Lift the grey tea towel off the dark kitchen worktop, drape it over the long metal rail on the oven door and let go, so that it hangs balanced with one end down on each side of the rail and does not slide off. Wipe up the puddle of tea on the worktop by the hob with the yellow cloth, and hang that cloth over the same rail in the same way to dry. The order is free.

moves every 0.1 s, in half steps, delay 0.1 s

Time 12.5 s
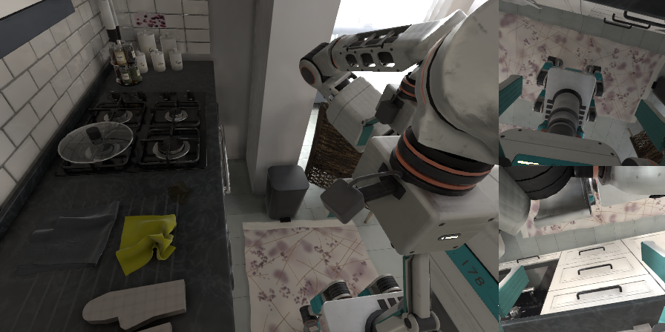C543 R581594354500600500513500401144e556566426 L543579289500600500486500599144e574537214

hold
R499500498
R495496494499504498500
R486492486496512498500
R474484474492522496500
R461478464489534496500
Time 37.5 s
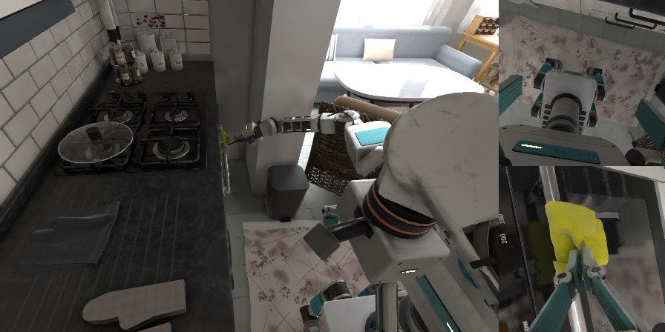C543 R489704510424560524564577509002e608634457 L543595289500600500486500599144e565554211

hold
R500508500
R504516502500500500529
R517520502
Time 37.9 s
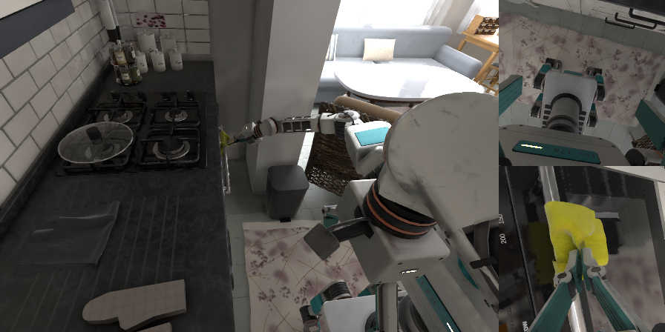C543 R489705510424561524564577509002e608634457 L543595289500600500486500599144e565554211

R532518505500500500538
R555512507
R567506510
R555502507
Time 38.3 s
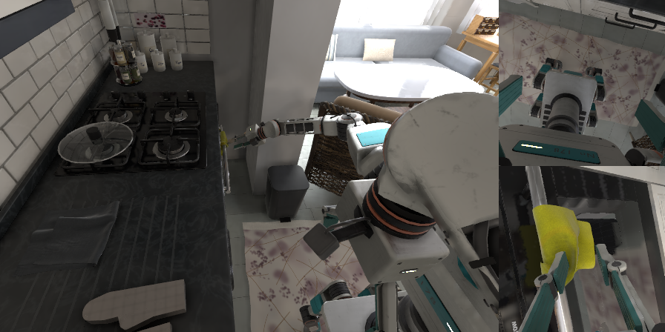C543 R496707511424561524564576509040e614636457 L543595289500600500486500599144e565554211

Re529514495
hold
hold
hold
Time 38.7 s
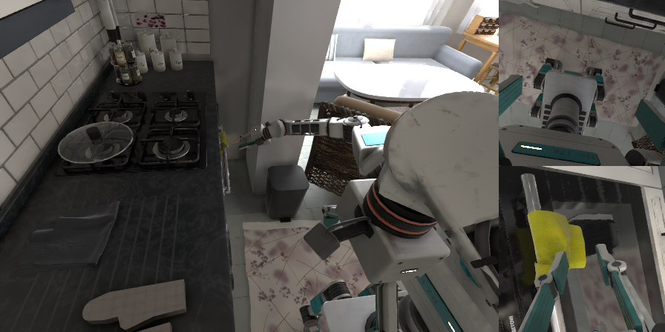C543 R500707512424560524564577509040e618638456 L543595289500600500486500599144e565553211

hold
R500500500
hold
hold
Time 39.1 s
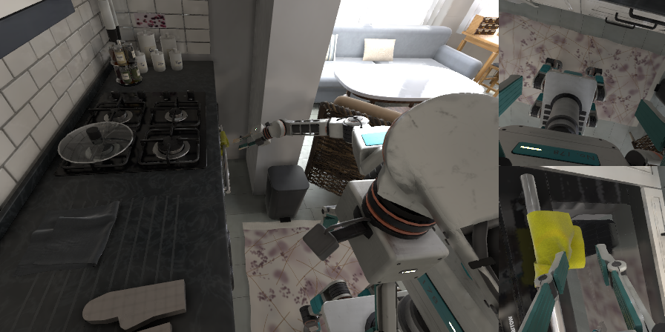C543 R500707512424560524564577509040e618638456 L543595289500600500486500599144e565553211

hold
hold
hold
hold
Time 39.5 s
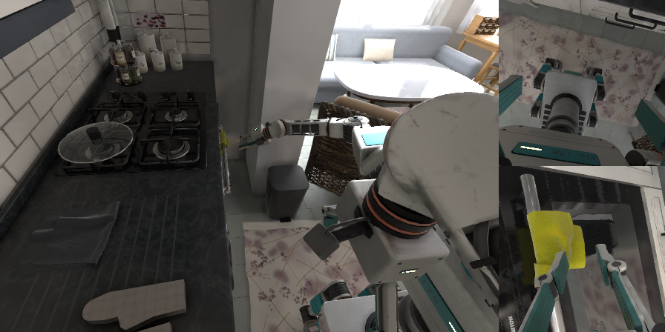C543 R500707512424560524564577509040e618638456 L543595289500600500486500599144e565553211

hold
hold
hold
hold
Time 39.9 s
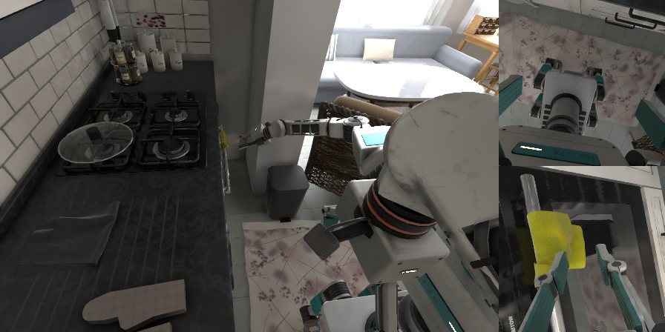C543 R500707512424561524564577509040e618638456 L543595289500600500486500599144e565553211

hold
hold
R499452498
R496406495e521462504 Le500502500
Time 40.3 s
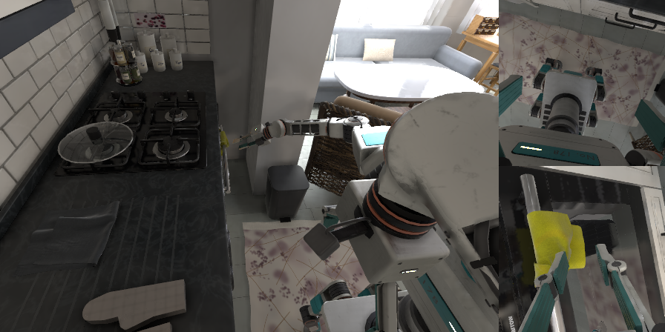C543 R500704512424560524564577509040e618637456 L542595289500600500486500599144e565553211

R494366492e528454503
R494356492502498499500e528458500
R493352495503498500500e521464501
R492352496e516468500
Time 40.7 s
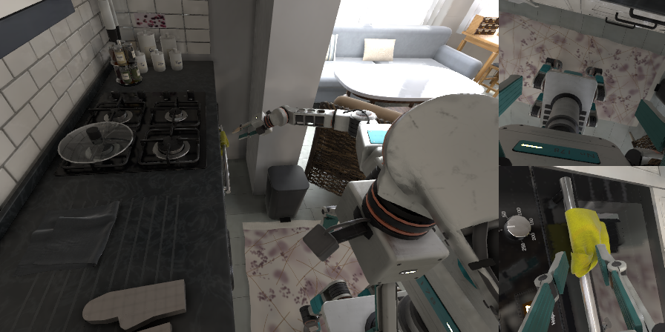C543 R499683511424561524564576510040e623630456 L542595289500600500486500599144e565553211

R492352493501498502500e508470501
R490354490503496500500e501470502
R481356482506492501500e490474503
R469360474508488501500e474476506
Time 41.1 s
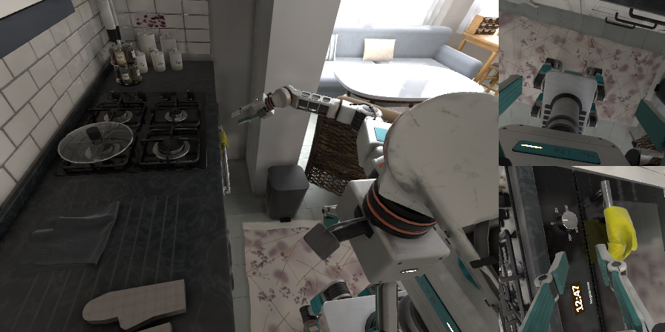C543 R498659509424560524564576512040e623625457 L543595289500600500486500599144e565553211

R451370458511482501500
R435384444514478502500
R421402430518472501500
R412416419521468501500
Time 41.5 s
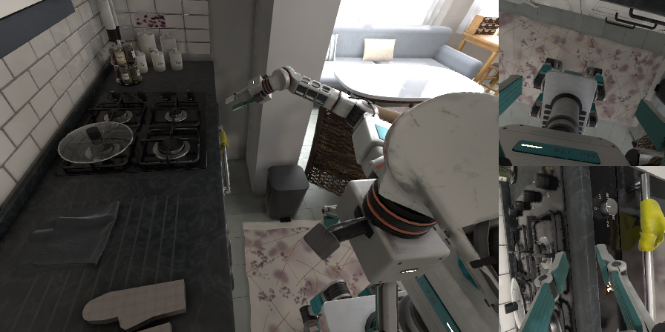C543 R488639501421558519561575525040e616621458 L543595289500600500486500599144e565553211

R408430407524464501500
R409442399526464500500
R417452387527462502500
R426460380528462500500
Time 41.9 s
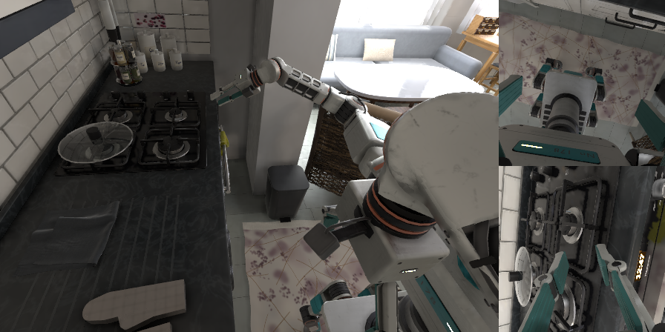C543 R473628485418557510554569548040e604619458 L543595289500600500486500599144e565553211

R437470371530464502500
R445478364530464502500
R454488360528466500500
R462494356528466500500
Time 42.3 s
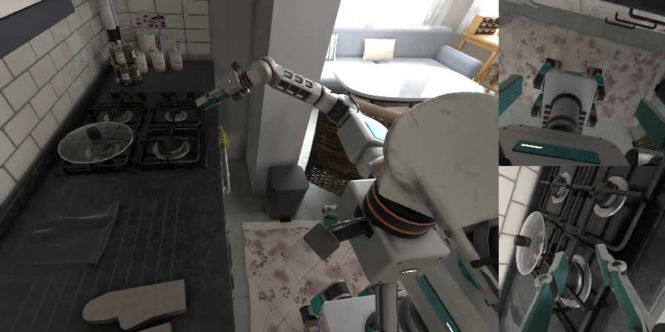C543 R462624460417555502540558571040e596618458 L543595289500600500486500599144e565553211

R466498355528466500500
R468500354528466500500
R466500355528468500500
R463500355528468500500
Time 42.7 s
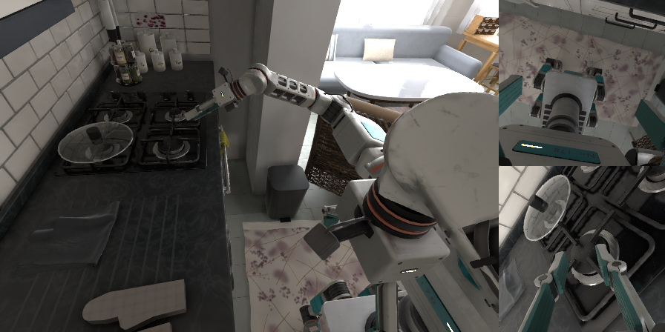C543 R456623436417556496526545586040e589617457 L543595289500600500486500599144e565553211

R457502357528470500500e425496483
R453506361527470499500
R444508363524472498500
R438512368523476500500
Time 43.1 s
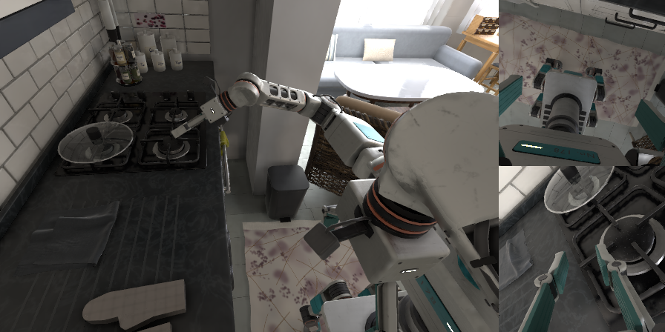C543 R449624416418557491512532594040e575617453 L543595289500600500486500599144e565553211

R429516373522478498500
R421518379520482499500
R413520382519484498500e391486431
R407522387517486499503
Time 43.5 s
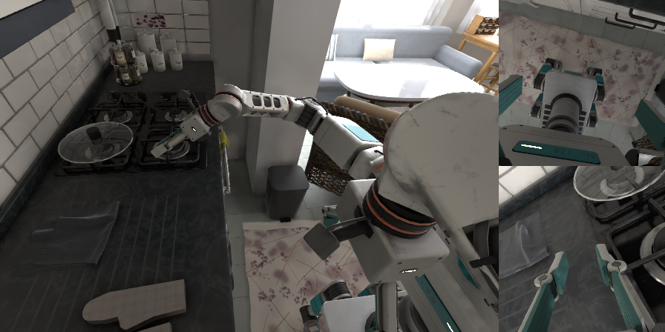C543 R436627396420560489502521598040e557616444 L543595289500600500486500599144e565553211

R402522391514488499500
R401526395514490499500
R399528396514490499500
R397528398514490499500
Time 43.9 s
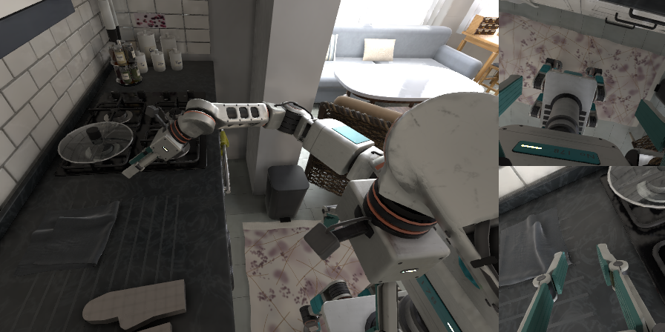C543 R417632376422562489494511599043e539614428 L542595289500600500486500599144e565553211

R397526398513490500500
R400526401513490500500
R409526409512492498500
R421522420510494500500
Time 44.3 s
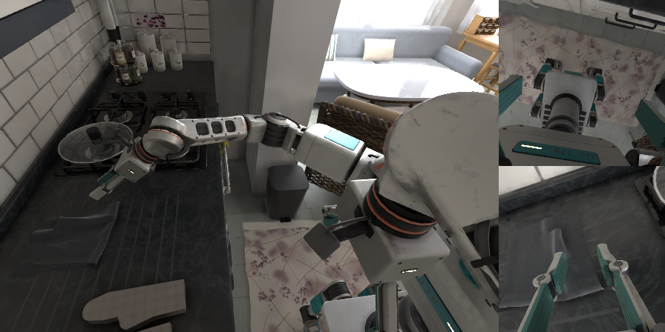C543 R403635361424564489489505599043e525613408 L542595289500600500486500599144e565553211

R437516438508494501500
R452512454506496501500
R472508474
hold
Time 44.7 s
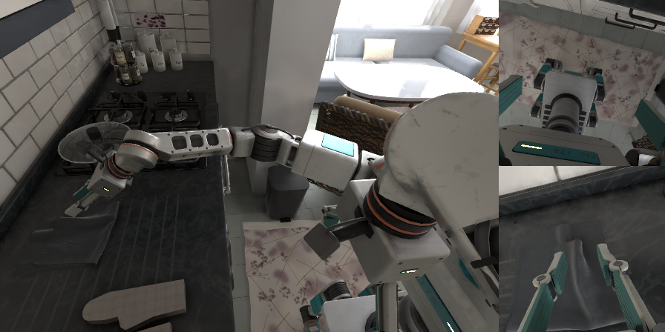C543 R394638352425565489486501599043e519612392 L543595289500600500486500599144e565553211

hold
R498500501
hold
hold
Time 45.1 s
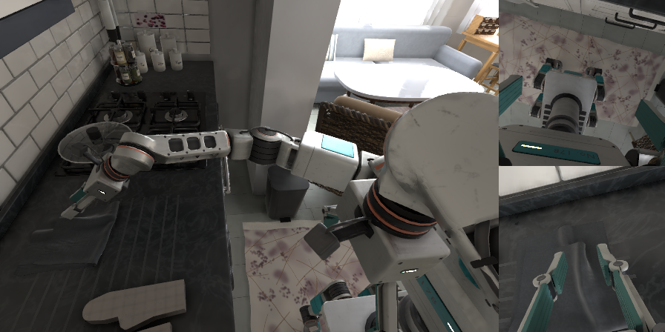C543 R393638352424565489486501599043e519613391 L543595289500600500486500599144e565553211

R480532491
R462560484
R457580481
R464572488
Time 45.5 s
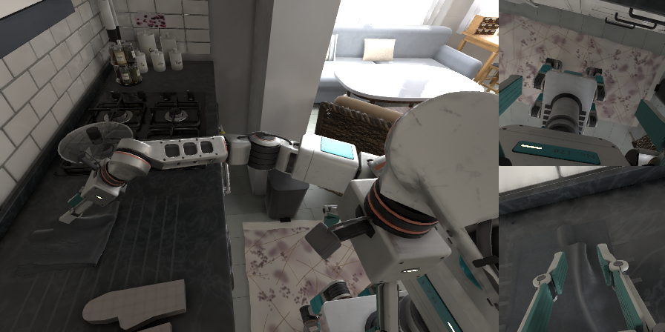C543 R388647350425565489486501599043e517616384 L542596289500600500486500599144e565553211

R479546496
hold
R496508498501500502500
R498504501501500502460
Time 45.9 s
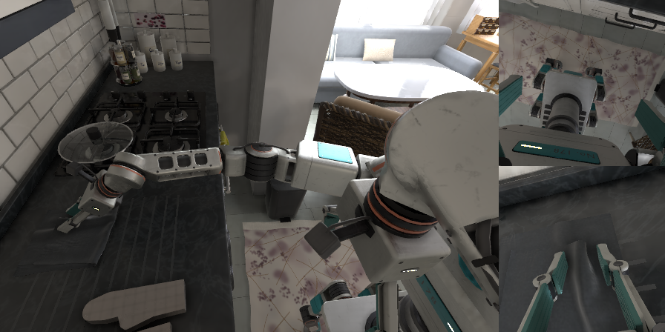C543 R386651349424564489486501599043e516618380 L543595289500600500486500599144e565553211

R500502500500500500460
R500498500500500500460
R500498500500500500464
hold
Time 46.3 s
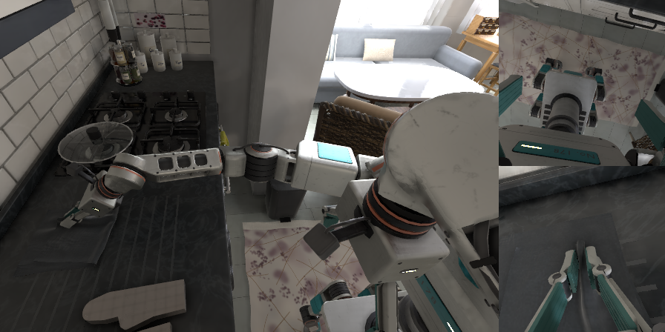C543 R386651349424564489486500599002e516618380 L543595289500600500486500599144e565553211

hold
hold
hold
R508474501
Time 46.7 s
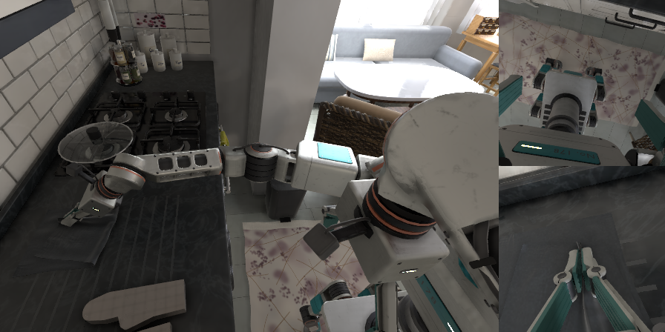C543 R386651349424564489486500599002e516619380 L543595289500600500486500599144e565553211

R518446503
R533408507500500503500
R545386508500500503500
R553372512498500504500
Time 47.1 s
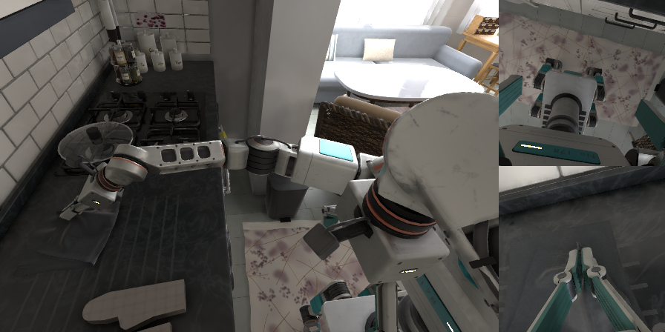C543 R391636350423563490487500599002e518613387 L543595289500600500486500599144e565553211

R558370515497502503500
R564372523496502501500
R569374532493504501500
R575380540491504502500
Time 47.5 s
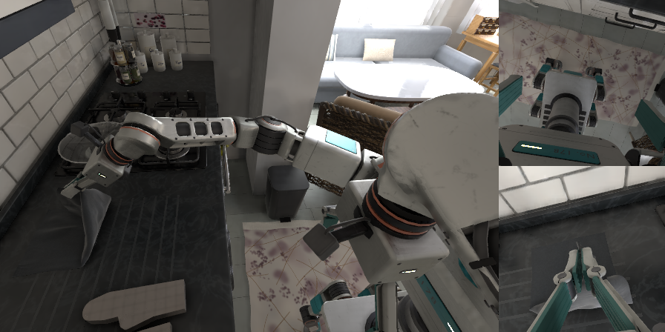C543 R400618353422561489488502599002e522604398 L543595289500600500486500599144e565553211

R579386547490506500500
R581390550488508502500
R584390553487508500500
R585392555487508500500
